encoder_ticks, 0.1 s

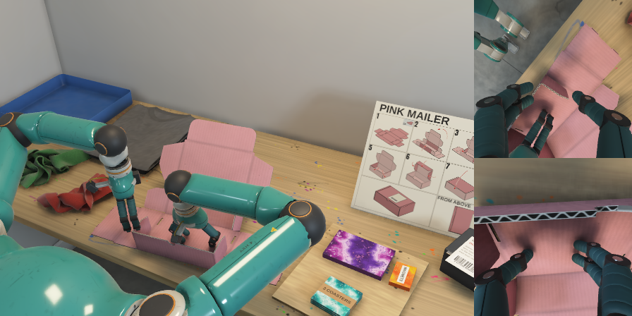R joints 122 55 -78 120 81 -83 -3, 477 -42 22, 28 7 -96, -12 99 4, 61, tips 0 -40 146, 12 40 146, -12 37 146. L joints 127 63 -65 125 106 -97 -50, 405 98 108, 8 1 -100, 78 62 7, 60, tips 0 39 146, 12 -38 147, -12 -38 147. Torso joints 315. Base. Camera -320 -630 954, 71 41 -57, 47 -88 -4
3437,2674,1165,3419,2967,1106,2018,61,0,-40,146,12,40,146,-12,37,146,3489,2770,1304,3468,3252,949,1482,60,0,39,146,12,-38,147,-12,-38,147,315,0,0,2048

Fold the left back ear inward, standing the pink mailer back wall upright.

3431,2665,1151,3416,2958,1102,2019,46,0,-37,146,12,35,148,-12,38,146,3488,2769,1303,3465,3251,948,1479,60,0,39,146,12,-39,147,-12,-38,147,315,0,0,2048
